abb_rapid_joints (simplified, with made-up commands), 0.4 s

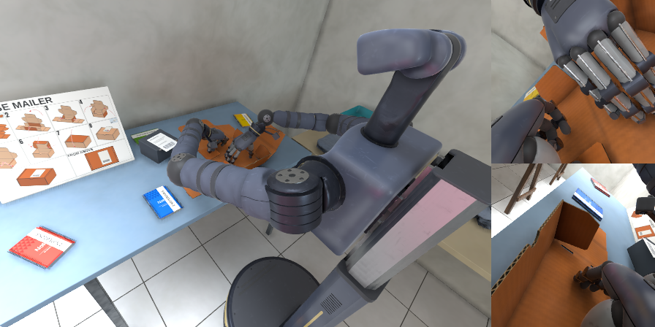R joints 59 35 -73 90 90 -56 -44, 509 -50 15, 2 4 -100, 4 100 4, 96, tips 15 -12 122, 21 105 124, 4 104 126, -13 107 121, -28 103 103. L joints 66 17 -79 56 108 -48 -69, 632 -6 11, 15 -16 -97, -5 98 -17, 22, tips 16 -22 106, 17 -73 107, 6 -44 75, -10 -40 66, -22 -39 59. Torso joints 668. Base. Camera -71 521 703, 52 -55 -65, -62 -77 15
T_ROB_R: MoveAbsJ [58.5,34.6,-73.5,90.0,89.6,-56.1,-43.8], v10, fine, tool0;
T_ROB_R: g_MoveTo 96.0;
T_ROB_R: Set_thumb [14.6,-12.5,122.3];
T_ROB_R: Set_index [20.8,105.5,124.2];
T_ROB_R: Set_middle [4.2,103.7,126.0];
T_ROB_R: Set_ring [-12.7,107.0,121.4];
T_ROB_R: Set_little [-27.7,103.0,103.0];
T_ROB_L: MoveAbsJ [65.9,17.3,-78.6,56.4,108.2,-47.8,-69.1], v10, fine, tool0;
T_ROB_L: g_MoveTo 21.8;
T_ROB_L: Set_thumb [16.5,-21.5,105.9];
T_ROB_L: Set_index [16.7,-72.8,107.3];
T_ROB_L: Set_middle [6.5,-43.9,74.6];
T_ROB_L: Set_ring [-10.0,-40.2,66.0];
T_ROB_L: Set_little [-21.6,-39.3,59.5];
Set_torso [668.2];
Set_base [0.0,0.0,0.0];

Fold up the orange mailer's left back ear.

T_ROB_R: MoveAbsJ [58.9,33.5,-76.0,87.7,89.7,-56.6,-44.5], v40, fine, tool0;
T_ROB_R: g_MoveTo 87.1;
T_ROB_R: Set_thumb [12.4,-7.6,123.2];
T_ROB_R: Set_index [20.9,105.5,124.2];
T_ROB_R: Set_middle [6.5,94.4,128.0];
T_ROB_R: Set_ring [-12.8,106.6,121.6];
T_ROB_R: Set_little [-28.0,104.0,102.4];
T_ROB_L: MoveAbsJ [72.2,26.7,-78.3,66.5,111.6,-54.5,-63.3], v300, fine, tool0;
T_ROB_L: g_MoveTo 21.4;
T_ROB_L: Set_thumb [17.1,-22.0,106.2];
T_ROB_L: Set_index [16.5,-72.2,107.4];
T_ROB_L: Set_middle [6.5,-43.4,74.3];
T_ROB_L: Set_ring [-10.1,-40.6,66.1];
T_ROB_L: Set_little [-21.3,-38.9,59.5];
Set_torso [666.8];
